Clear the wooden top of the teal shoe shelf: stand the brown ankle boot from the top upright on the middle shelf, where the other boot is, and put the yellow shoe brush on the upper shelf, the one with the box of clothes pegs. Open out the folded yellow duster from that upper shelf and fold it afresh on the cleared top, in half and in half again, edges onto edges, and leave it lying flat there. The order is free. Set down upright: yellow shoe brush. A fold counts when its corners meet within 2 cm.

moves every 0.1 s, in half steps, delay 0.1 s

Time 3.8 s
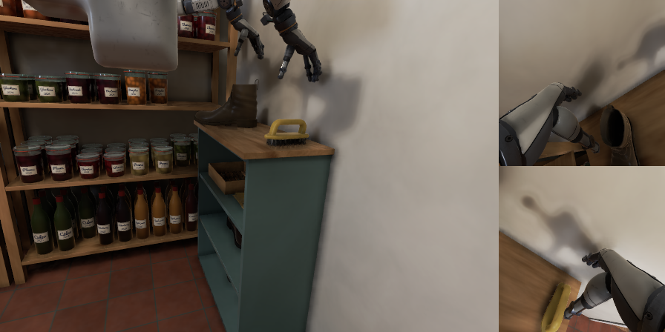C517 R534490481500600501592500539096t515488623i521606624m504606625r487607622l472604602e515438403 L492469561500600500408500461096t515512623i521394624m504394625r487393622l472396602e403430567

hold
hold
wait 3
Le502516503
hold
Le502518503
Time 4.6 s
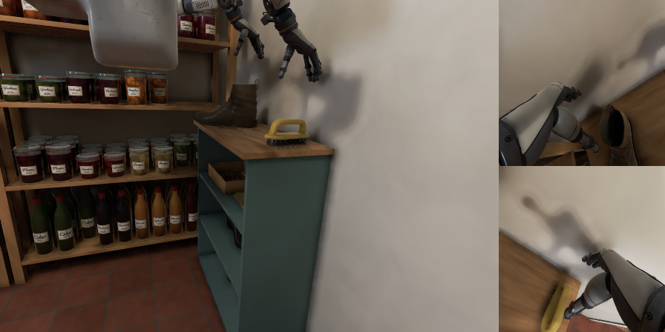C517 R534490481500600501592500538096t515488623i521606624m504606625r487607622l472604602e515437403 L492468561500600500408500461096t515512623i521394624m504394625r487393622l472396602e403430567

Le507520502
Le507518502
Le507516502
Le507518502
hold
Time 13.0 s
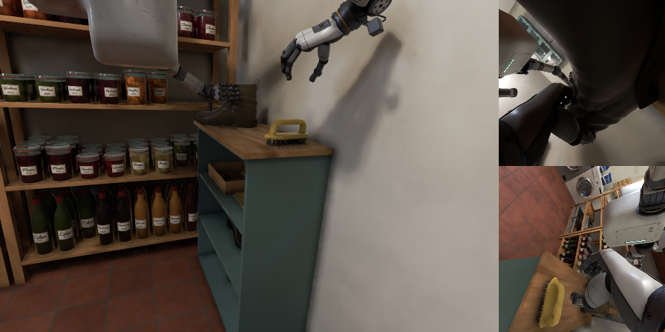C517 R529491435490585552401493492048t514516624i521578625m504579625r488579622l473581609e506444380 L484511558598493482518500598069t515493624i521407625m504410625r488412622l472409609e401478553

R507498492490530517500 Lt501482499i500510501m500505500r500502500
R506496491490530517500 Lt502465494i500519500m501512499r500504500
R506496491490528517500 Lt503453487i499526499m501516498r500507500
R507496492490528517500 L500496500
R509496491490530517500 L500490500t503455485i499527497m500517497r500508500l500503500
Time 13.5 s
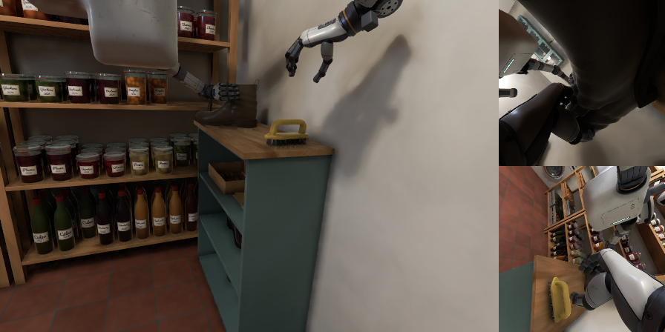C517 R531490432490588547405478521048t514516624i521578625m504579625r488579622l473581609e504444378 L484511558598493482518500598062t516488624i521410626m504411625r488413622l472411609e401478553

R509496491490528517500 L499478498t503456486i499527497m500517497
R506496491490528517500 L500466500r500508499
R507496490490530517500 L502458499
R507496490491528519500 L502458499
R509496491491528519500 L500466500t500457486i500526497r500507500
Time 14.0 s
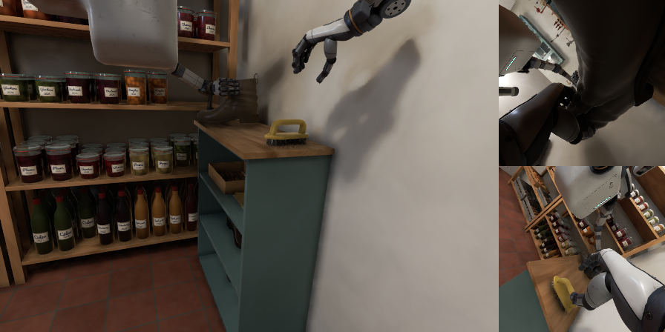C517 R533489430487590542419466549048t514516624i521578625m504579625r488579622l473581609e503444376 L484505558598493482518500598058t518485624i520412626m504413625r487416621l472415610e398474554

R509496491490530517500 L501474502
R509496489490528517500 L500486500t498457485
R509496489491528519500
R507498490492526516500
R506498491492522513500
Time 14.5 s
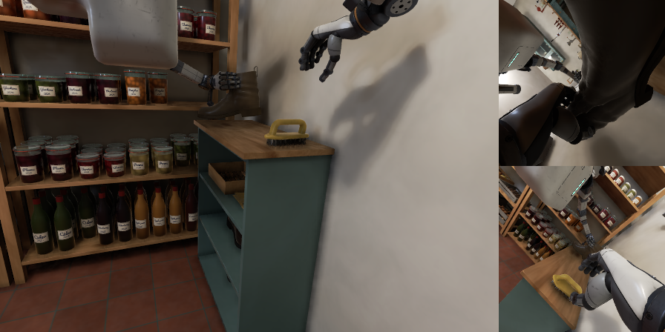C517 R535488427482591538443459571048t514516624i521578625m504579625r488579622l473581609e501444373 L484500558598493482518500598058t518486624i520412626m503413625r487416621l472414609e395471556

R504498495495514511500
R503498498498510507500
Lt497457486m501515498
hold
hold
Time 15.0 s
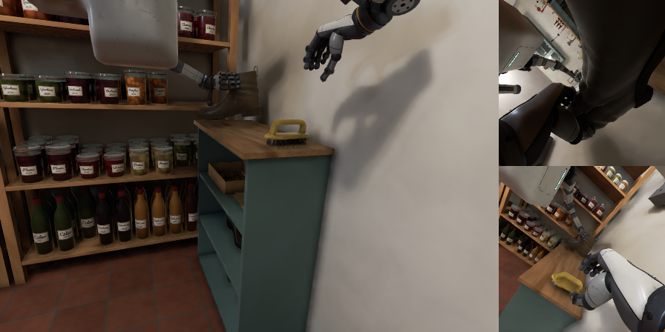C517 R536488425479591537456458579048t514516624i521578625m504579625r488579622l473581609e499444371 L484500558598493482518500598058t518485624i520412626m504413625r487416621l472414609e395471556

Le499490508
Re502492499 Le499482513
Le505476516
Le506474515
L498498501501500502500e506476515
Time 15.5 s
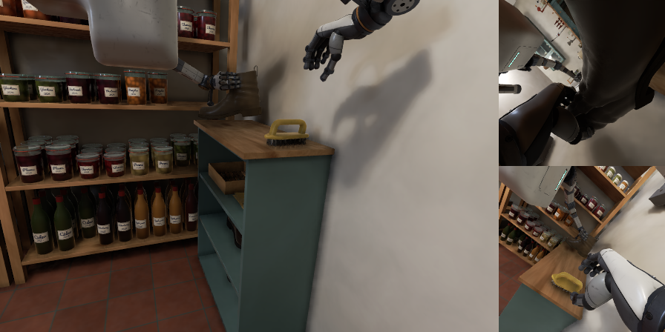C517 R536488426480591537456458579048t514516624i521578625m504579625r488579622l473581609e500443371 L484500558598493482518500598058t516485624i521412626m504413625r487415621l472414609e396468558

Le506476515
L500498500e507478512
Le508480511
Le507480510
hold
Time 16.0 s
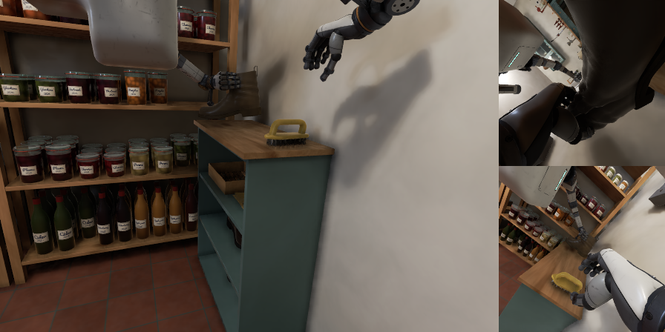C517 R536488426480591537456458579048t514516624i521578625m504579625r488579622l473581609e500443371 L484500558598493482518500598058t516485624i521412626m504413625r487415621l472414609e397463561

hold
hold
L491496494501500504500
L481492487502498506500
R499500498 L467488475504494509500
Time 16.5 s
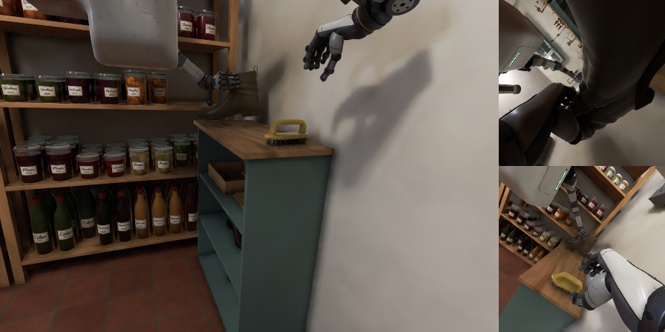C517 R537488426480591537456458579048t514516624i521578625m504579625r488579622l473581609e500443371 L483500558598494482518500598058t516485624i521412626m504413625r487415621l472414609e397461562

L455484466504492512500t498457485i500524497r501508500
L441482456503492515500
L433482452505492514500
L431484449503490510500
L431486449500490507500e495424494
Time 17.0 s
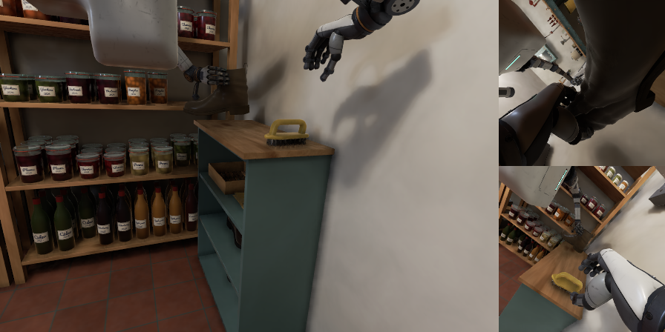C517 R536488425480591537456458579048t514516624i521578625m504579625r488579622l473581609e500443371 L470497549599505490511497599058t514485624i521413626m504413625r488415621l472414609e388439563

L430490447501490504500e493444490
L431492449501490502500e496460491
L428496449500490500500e504470495
L429498450500492500500e502482496
L431498449501492502500
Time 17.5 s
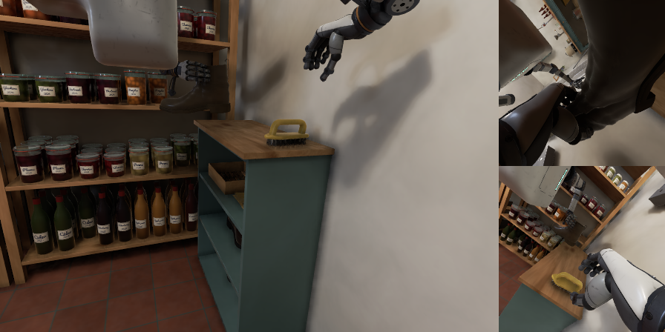C517 R536488425480591537456458579048t514516624i521578625m504579625r488579622l473581609e500443371 L451495535600508501499497600057t514485624i521413626m504413625r488414621l472414609e387423561

L431500449501490502500t501457485r500508500
L430502447500490500500
L431506449500490500500
L436512450498492501500
L440520452498492501500
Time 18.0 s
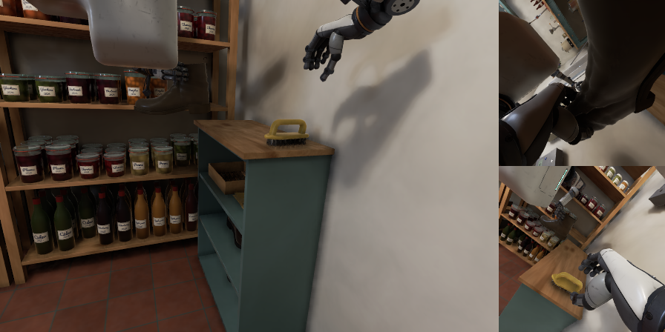C517 R536488425480591537456458579048t514516624i521578625m504579625r488579622l473581609e500443371 L432496522599508511489497599057t514485624i521413626m504413625r488414621l472414609e386425561

L456534460501492502500t502457485
L470548465501492502500
L486564473500494500500
L497574480498494501500
L508580484500494503500
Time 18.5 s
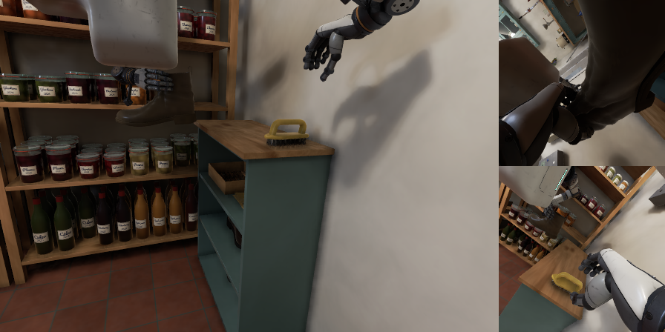C517 R536488425480591537456458579048t514516624i521578625m504579625r488579622l473581609e500443371 L421507512598507519481497598057t515485624i521413626m504413625r488414621l472414609e383444561

L512582486
L516574491500498503500
L515560497500498503500
L512542499500498503500t502457485r499508500
L507526500
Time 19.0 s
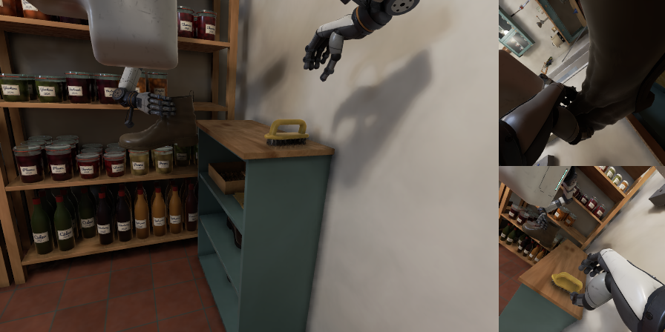C517 R536488425480591537456458579048t514516624i521578625m504579625r488579622l473581609e500443371 L424528509597507522478497597057t515485624i521413626m504413625r488414621l472414609e382464555

L504510499
L502502499
hold
hold
hold
R500504500 L500500500
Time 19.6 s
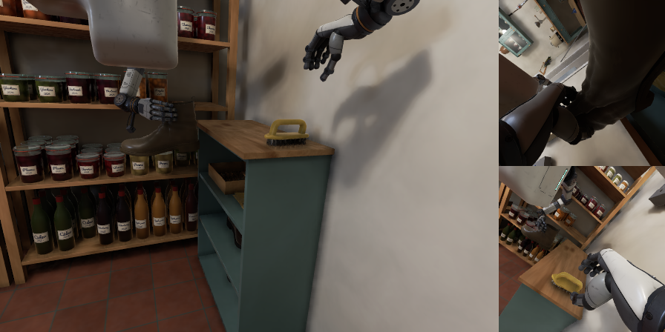C517 R536488425480591537456458579048t514516624i521578625m504579625r488579622l473581609e500443371 L425532509597508523477497597057t515485624i521413626m504413625r488414621l472414609e383466553

R500510500e500510500 L500506500e501508502
R500516500e500518500 L500514500e501518502
R500522500e499526498 L500522500e501524502
R500526500e499530498 L498526501e498528501
R500534500e500536500 L500532500e498534501
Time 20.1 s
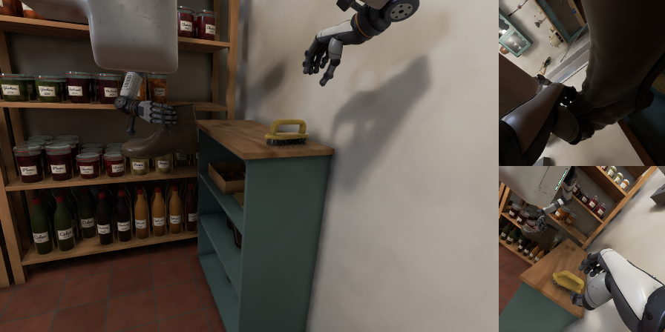C517 R536491425480591537456458579048t514516624i521578625m504579625r488579622l473581609e500446371 L425535509597508523477497597057t515485624i521413626m504413625r488414621l472414609e383470554

R502540499e500540500 L500538500e500538500
R500546500e501540502 L500544500e500544497
R500552500e501542502 L499550498e499548496
R500548500e500544500 L500546500e500546497
R500542500e500542500 L500540500e500540500
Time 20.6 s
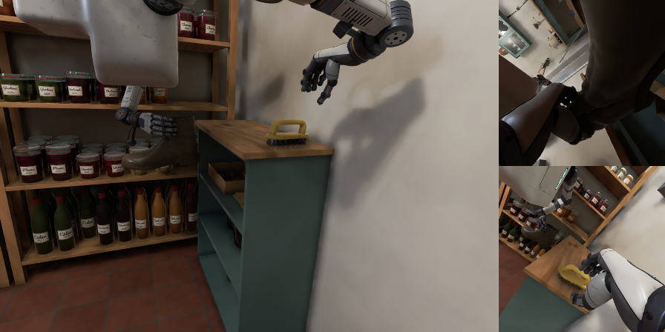C517 R536503425480591537456458579048t514516624i521578625m504579625r488579622l473581609e500457372 L425547509597508523477497597057t515485624i521413626m504413625r488414621l472414609e383481553

R500538500e500538500 L500536500e498538501
R500542500e500540500 L499540498e498540501
R500542500e499542498 L500540500e500542500
R500536500e499540498 L500536500e500538500
R499536498e499538498 L500534500e498536501
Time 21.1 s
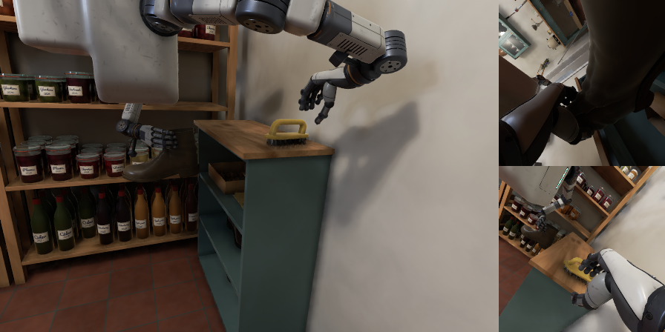C517 R536515426480591537456458579048t514516624i521578625m504579625r488579622l473581609e500468372 L425558509597508523477497597057t515485624i521413626m504413625r487414621l472414609e383493553

R499540498e500540500 L500538500e498540501
R500542500e500542500 L500540500e500542500
R500542500e500542500 L500540500e500540500
R500540500e500540500 L500538500e500538500
R500538500e500536500 L499536498e500538500
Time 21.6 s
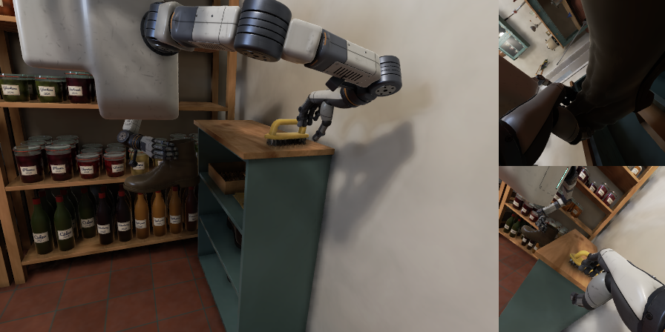C517 R536526425480591537456458579048t514516624i521578625m504579625r488579622l473581609e500480371 L425569509597508523477497597057t515485624i521413626m504413625r488414621l472414609e383504553

R500538500e500536500 L500536500e500538500
R502534499e500538500 L500534500e498536501
R500540500e500540500 L500538500e498538501
R500540500e500540500 L498538501e498540501
R500542500e500542500 L500542500e500542500
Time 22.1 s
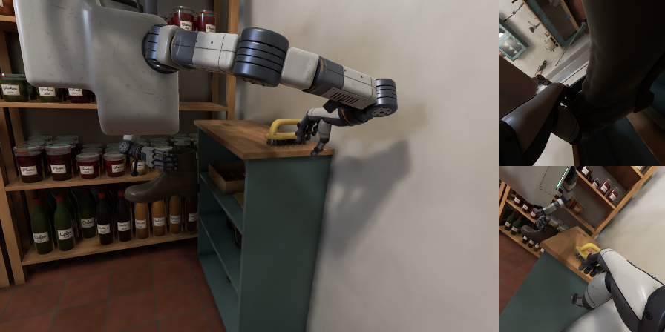C517 R536536425480591537456458579048t514516624i521578625m504579625r488579622l473581609e500490371 L425580509597508523477497597057t515485624i521413626m504413625r487414621l472414609e383514553

R500542500e500542500 L500540500e500542500
R500542500e500542500 L500538500e500540500
R500540500e500540500 L500536500e500538500
R500534500e500536500 L500534500e498534501
R500538500e500538500 L500538500e498538501
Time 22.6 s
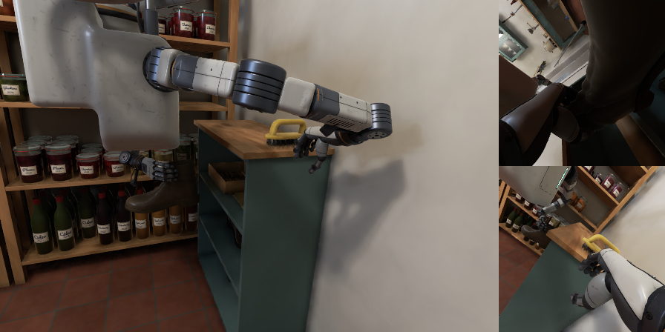C517 R536547425480591537456458579048t514516624i521578625m504579625r488579622l473581609e500501372 L425591509597508523477497597057t515485624i521413626m504413625r487414621l472414609e383525553

R500542500e500542500 L498542501e500542500
R500540500e500540500 L500538500e500540500
R500538500e500538500 L500534500e498536501
R500540500e500538500 L499536498e498538501
R500540500e500540500 L499538498e500540500
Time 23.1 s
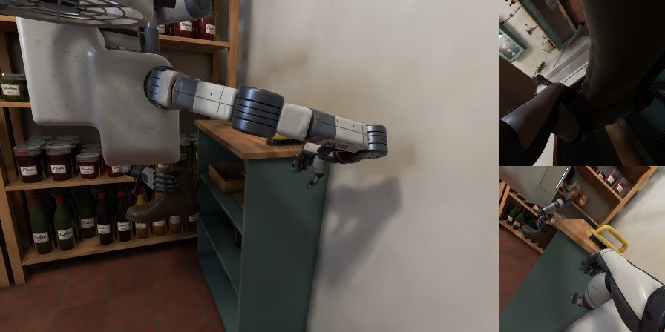C517 R536558426480591537456458579048t514516624i521578625m504579625r488579622l473581609e500512372 L425602509597508523477497597057t515485624i521413626m504413625r487414621l472414609e383536553

R500538500e499540498 L500536500e500538500
R499536498e500536500 L501534502e500536500
R499536498e500534500 L500536500e500536500
R502536499e500536500 L500536500e500536500
R502536499e500538500 L500534500e498536501
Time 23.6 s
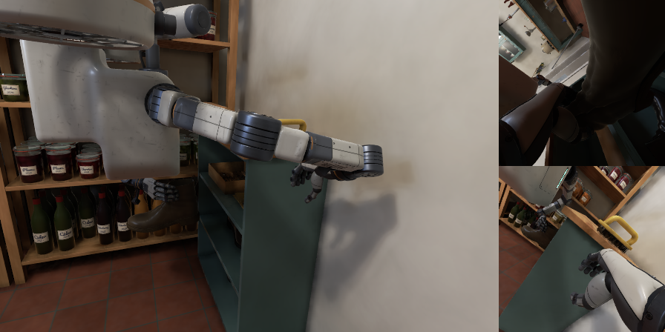C517 R536568425480591537456458579048t514516624i521578625m504579625r488579622l473581609e500522371 L425612509597508523477497597057t515485624i521413626m504413625r487414621l472414609e383547553

R500538500e500538500 L500536500e498536501
R500538500e500538500 L500536500e498536501
R500538500e500540500 L500538500e500538500
R500538500e500538500 L500536500e500538500
R500536500e500536500 L500532500e500534503
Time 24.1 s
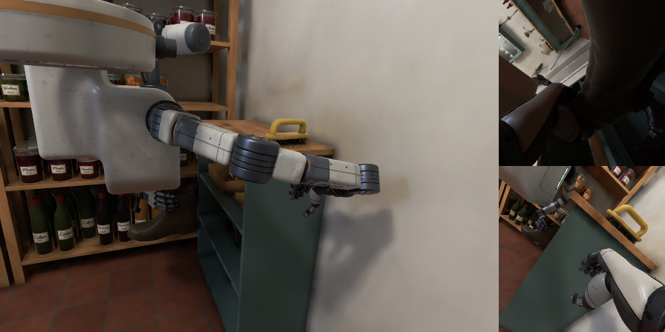C517 R536579425480591537456458579048t514516624i521578625m504579625r488579622l473581609e500533372 L425623509597508523477497597057t515485624i521413626m504413625r487414621l472414609e383557553

R500532500e499536498 L500530500e499532506
R500524500e499534498 L499524498e499528506
R500518500e499524498 L500516500e500518503
R500514500e500514500 L498510501e500512500
hold
